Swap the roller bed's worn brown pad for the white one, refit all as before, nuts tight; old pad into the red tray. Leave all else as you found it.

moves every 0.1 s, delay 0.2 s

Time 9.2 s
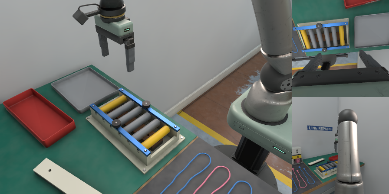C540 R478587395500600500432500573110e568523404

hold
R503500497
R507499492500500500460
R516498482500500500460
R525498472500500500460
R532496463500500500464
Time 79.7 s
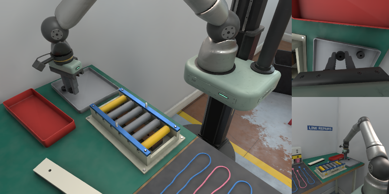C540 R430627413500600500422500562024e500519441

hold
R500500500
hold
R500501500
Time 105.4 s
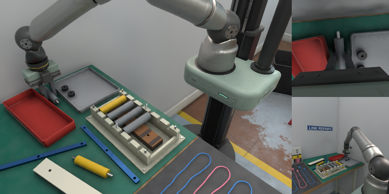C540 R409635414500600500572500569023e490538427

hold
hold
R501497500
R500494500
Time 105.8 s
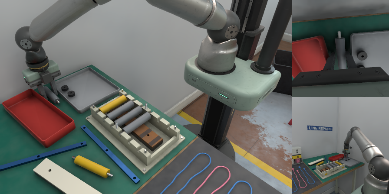C540 R409635414500600500572500569030e490538427

R500488500
R502482499500499500500
R511477496500492500500
R523475492500483500500
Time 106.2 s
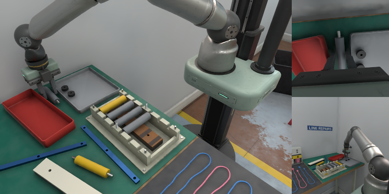C540 R409631414500600500572500569030e491535428

R539477486500472500500
R551483483500463500500
R557490481500460500500
R558495481500459499500
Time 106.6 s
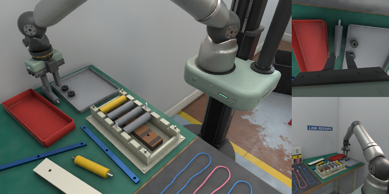C540 R425620408500600500538500592030e503519428

R557498480501459499500
R557499480500459499500
R557500481500459499500
R554500483500461500500
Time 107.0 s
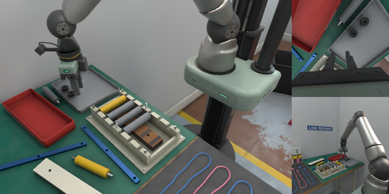C540 R448619400500600500483500599030e517507431

R543500485500469500500
R530500490500479499500
R515500495500489499500
hold
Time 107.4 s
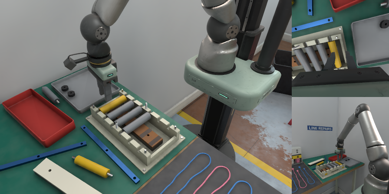C540 R469619393499600500436500576030e526501432

hold
R499501500
hold
hold
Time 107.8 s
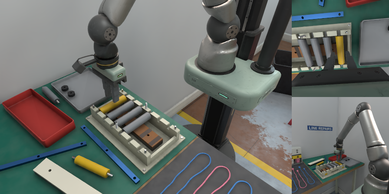C540 R471619392500600500431500572030e526500432

R500510500
R500521500
R500522500
R500516500
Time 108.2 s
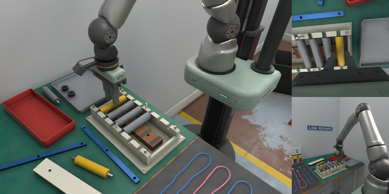C540 R471624392500600500431500573030e524502431

R500508500
R500503500500500500470
hold
hold
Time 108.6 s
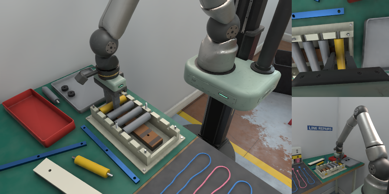C540 R471628392500600500431500573023e521504430

hold
R500498500
R500492500
R500485500
R500480500
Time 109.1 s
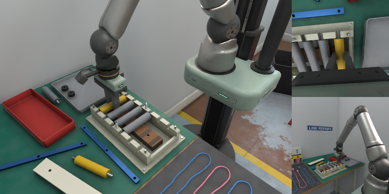C540 R471627392500600500431500573023e522503430

R499479501
R493486508
R484494517
R473499529
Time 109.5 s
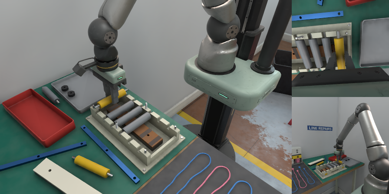C540 R471619393500600500431500572023e526501433

R464501539e482507518
R460505544
R459508545
R460511544
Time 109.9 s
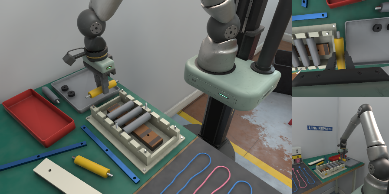C540 R458619407500600500431500572023e519503440

R459513545
R459513544
R462511542
R471508533
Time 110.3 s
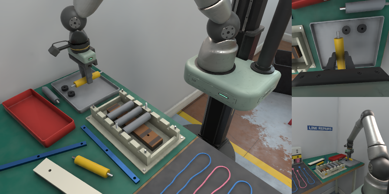C540 R438625430501600500431501572023e507511448

R481505522
R491502510
hold
hold
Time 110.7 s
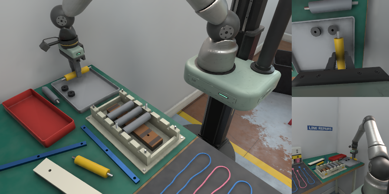C540 R429627440500600500431500573023e502517452

hold
hold
R499507500
R499515500
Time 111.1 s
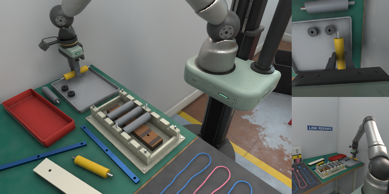C540 R429627440500600500431500572023e502517452

R500516500
R501511500
R500506500
R500502500500501500510
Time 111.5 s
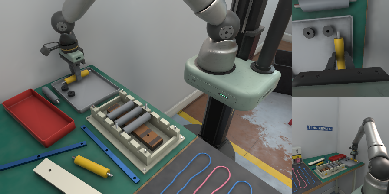C540 R429634440500600500431500572023e499519452

R500500500500501500507
hold
hold
R500499500
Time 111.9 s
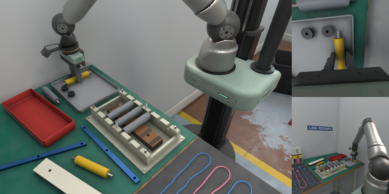C540 R428634440500600500432500573030e499520452

R500495500
R500489500
R500480500
R501474499
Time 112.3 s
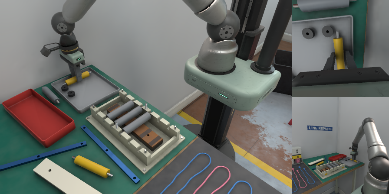C540 R428632440500600500432500573030e500519452

R506473494
R513478486
R524486473
R534493463
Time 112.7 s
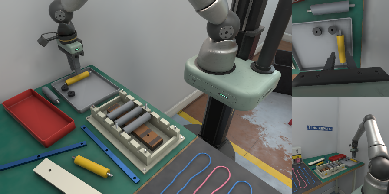C540 R431621437500600500432500573030e506513451

R539498457
R540500456
R540500456
R541500456
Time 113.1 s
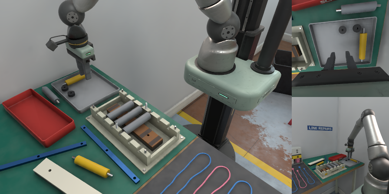C540 R447619419500600500432500573030e515505443

R541500456500499500500e517492486
R541500456
R539500457
R536500460
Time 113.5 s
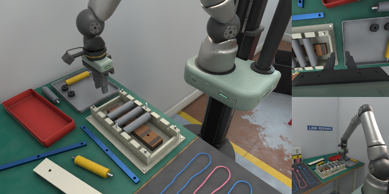C540 R465619399499600500431499573030e524501435

R527500470
R517500482
R508500492
hold
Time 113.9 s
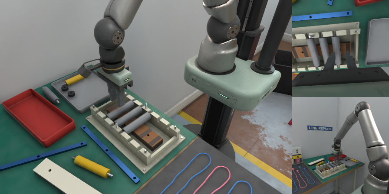C540 R478619385500600500431499572030e528500430

hold
R499500500
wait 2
R500511500
R500521500
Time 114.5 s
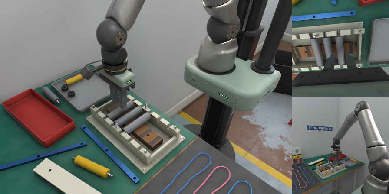C540 R478619385500600500431500572030e529500430

R500521500
R501515500
R500509500
R500503500500500500470
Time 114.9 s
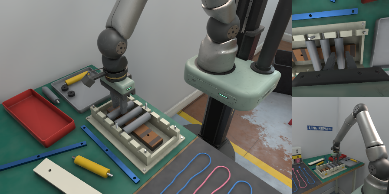C540 R478627385500600500431500572030e524503427

hold
hold
hold
R500499500
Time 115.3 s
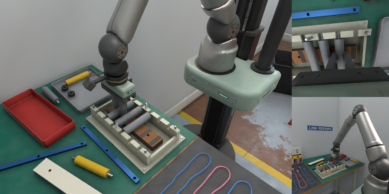C540 R478628385500600500431500572023e524503427

R500495500
R500489500
R500481500
R499476501
R494479507
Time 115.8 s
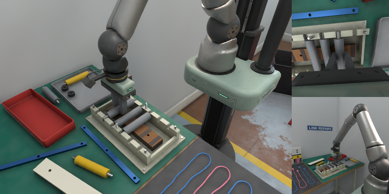C540 R478623385500600500431500573023e526501428

R486485515
R474492527
R465498538
R461502543
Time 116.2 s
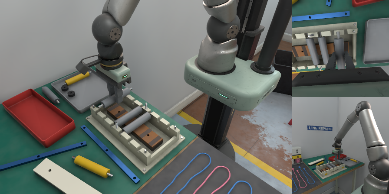C540 R472616392500600500431500572023e528500433

R460505544
R459511545
R459516545
R460519544
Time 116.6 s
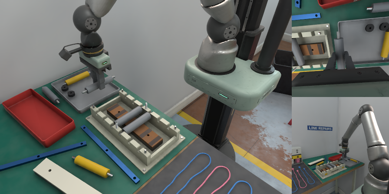C540 R454619412500600500431500572023e519504440

R463518541
R473514530e479516516
R483508519
R492503509
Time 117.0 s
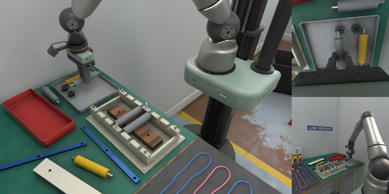C540 R439627429500600500431500572023e507512447

R497500502
hold
hold
R501508500
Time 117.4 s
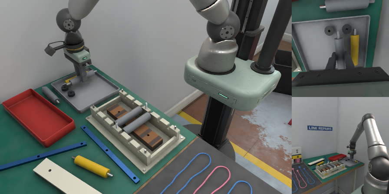C540 R437627432500600500431500572023e506513449

R501515500
R500515499
R500511499
R500507500
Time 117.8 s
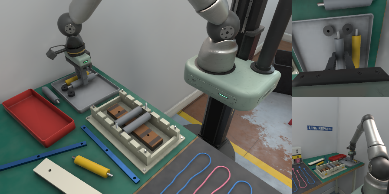C540 R437632431500600500431500573023e504515448

R500502500500500500510
R500500500500500500507
hold
hold
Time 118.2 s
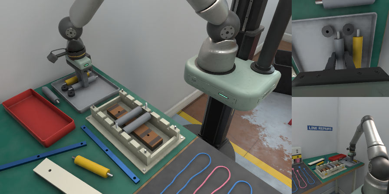C540 R437634431500600500431500573030e503516448

R500499500
R500495500
R500490500
R500481500
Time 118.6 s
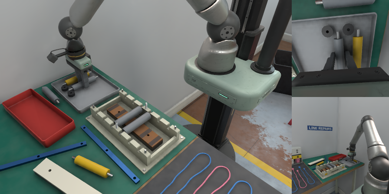C540 R437633431500600500431500572030e503515448

R501473499
R505472494
R512478487
R522486476
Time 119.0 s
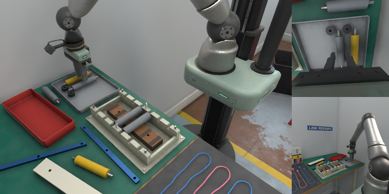C540 R438623430500600500431500573030e509510448

R532493466
R538498459
R540500456
R541500455
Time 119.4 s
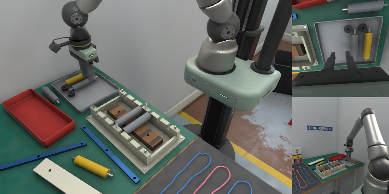C540 R451619416500600500431500573030e517504442

R541500455
R541500456
R540500456
R538500458
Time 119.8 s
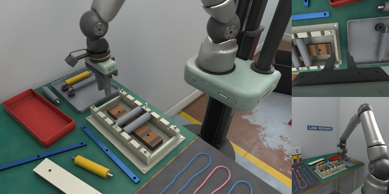C540 R469619396500600500431500573030e525501434

R535500463
R525500473
R515500483
R507500492
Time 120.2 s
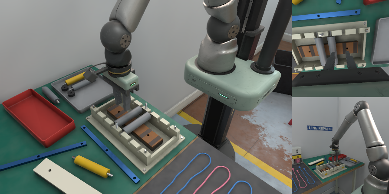C540 R484619379500600500431499573030e531500427

hold
R500500500
hold
R500502500
R500511500
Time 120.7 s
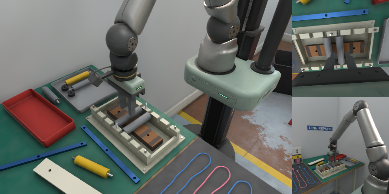C540 R485619377500600500431500573030e531500426

R500520500
R500521500
R500515500
R500508500
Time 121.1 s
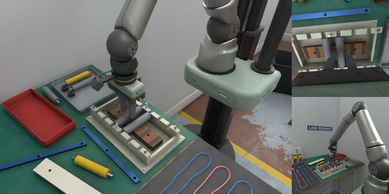C540 R485625377500600500431500573030e528502424

R500503500500500500470
hold
hold
hold
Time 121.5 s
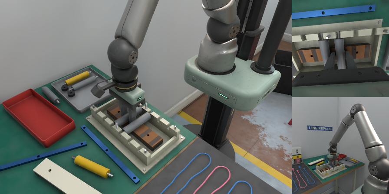C540 R485628377500600500431500573023e527503423

R500499500
R500495500
R500489500
R500480500
R499474501
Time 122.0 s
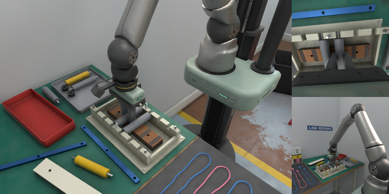C540 R485626377500600500431500573023e528502424

R494475506
R487481514
R476489526
R467497536
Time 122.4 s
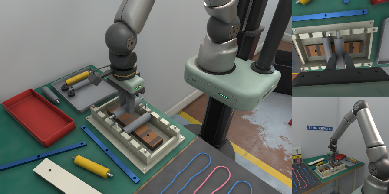C540 R483616379500600500431500572023e532499429

R462504542e483504518
R461509544
R460514545
R460519544
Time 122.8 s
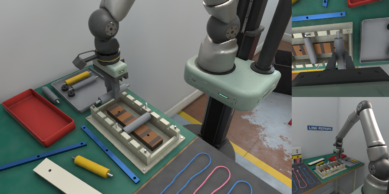C540 R469616396500600500431500573023e525500436

R460521543
R464519540
R474514529
R484508518
